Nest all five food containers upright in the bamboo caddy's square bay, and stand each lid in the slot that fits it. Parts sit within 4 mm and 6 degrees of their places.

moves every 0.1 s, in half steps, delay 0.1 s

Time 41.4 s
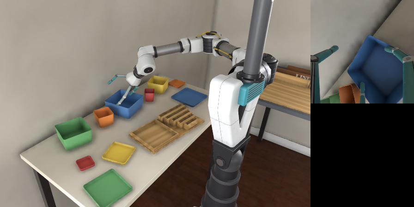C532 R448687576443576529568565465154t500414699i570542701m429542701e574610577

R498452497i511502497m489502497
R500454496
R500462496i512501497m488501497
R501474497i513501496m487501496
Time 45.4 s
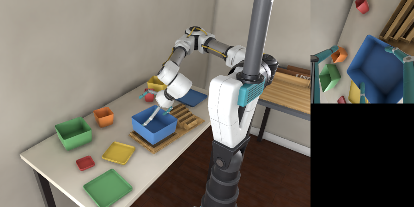C532 R494678515456576547553565445154t500414699i570542700m429542700e550600563

Ri541508485m460507485
Ri541508484
R499498498499502498500i542508484m459507484
R500504500496500498500m458507484
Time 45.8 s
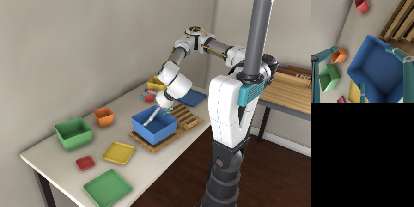C532 R494678515456576547553565445154t500414699i571543700m430542700e550600563

R499512503492500495500i543508483m457508483
R500522504492500495500
R501528502i544508482m456508482
R500530500496500498500m455508482
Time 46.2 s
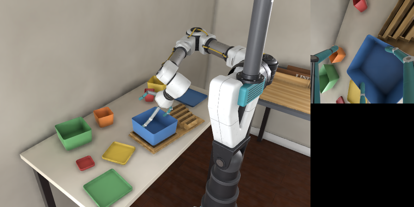C532 R494681516457579545554562443154t500414699i571543700m430542700e551602565

R501526497i545508482
R501518497m454508482
R501512497i545508481m454508481
Ri546508481
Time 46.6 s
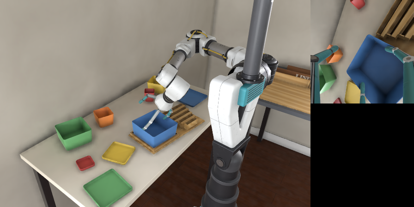C532 R494685516458579544554561442154t500414699i571542700m430542701e552605565

Rm453508481
Ri547508480m453509480
Rm453508480
hold
Rm452508480
Rt500503500i524502492m476502492
Rt500505500i505499498m495499498
Rt500505500i500498499m500498499
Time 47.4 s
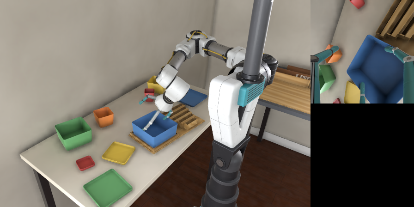C532 R494686516458580544555561442152t500416699i571541700m430541700e552606565

Rt500504501i496497501m504497501
Rt500514502i481489503m519489503
Rt500524502i469483502m532482502
Rt500521501i474485501m526486501
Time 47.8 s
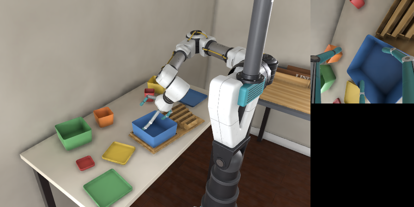C532 R494686516458580544554561442124t500429701i558533702m442533702e552606565

Rt500487498i516510497m483510497
Rt500479498m473516498
hold
hold
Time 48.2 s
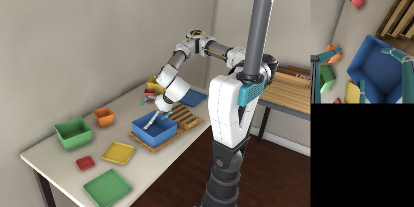C532 R494686516458580544554561442139t500423700i565538700m435538700e552606566

hold
hold
R500482496t500505500i494496501m504498500
R495464496500498500500t500511500i489494501m509495500
R477446493501492502500t500512500i489493500m510494500
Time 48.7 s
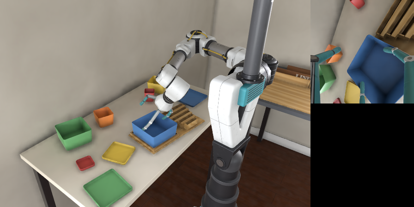C532 R494685516458580544555561442138t500424700i565538700m434538700e552605566

R451438491501482502500t500512500i491494500m510494500e511456502
R419444488501470502500t500510500i497498500m510494500e509456499
R393454485501462502500t500505500i496498500m504498500e507464500
R381466484500456504500t500503500i496498500m504498500e509480504
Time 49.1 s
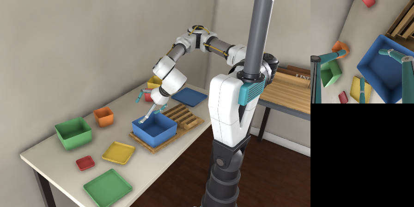C532 R484675514452579538561561450109t500440700i554531700m448530700e553598565

R378476483500452504500t500508500i489494500m510494500e509490506
R383480484502450506500t500501500i499499500m501499500
R388484484502450506500t500499500i501500500m499500500
R390486484500450507500
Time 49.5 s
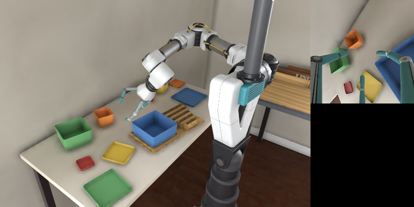C532 R466672511444578527570562465098t500444700i548528700m452528700e553597565

R393490485499450506500i501501500m499501500
R396492486499450506500
R396494486500450504500e493516497
R399496483500450504500e490520495
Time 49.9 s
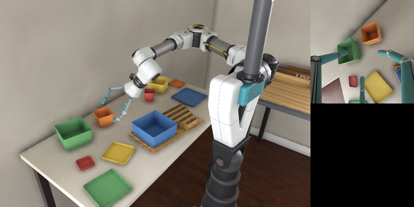C532 R447671507437577508576564487103t500442700i550529700m450529700e552599565

R399498483500450504500e481526488
R398498484499450506500e477538486
R396500486500450507500e471546481
R392500486500450507500
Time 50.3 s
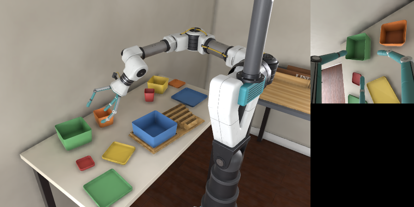C532 R433671504436576493576564506103t500442700i550529700m450529700e550601563

R390502484500450507500
R385506483500450507500
R382512485500450507500
R383516484500454507500
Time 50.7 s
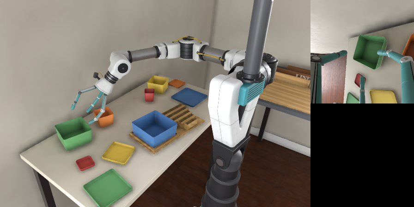C532 R413672501439575473569566528103t500442700i550529700m450529700e539614554

R392522486500460507500
R413528486502468506500
R436532489502478506500
R464530492502486503500
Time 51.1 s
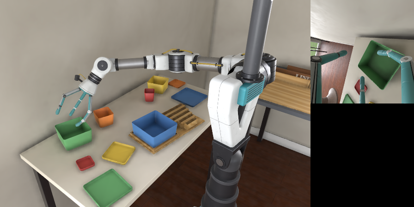C532 R399675498444574462562568540103t500442700i550529700m450529700e529622542

R482524495
hold
R499506498
hold
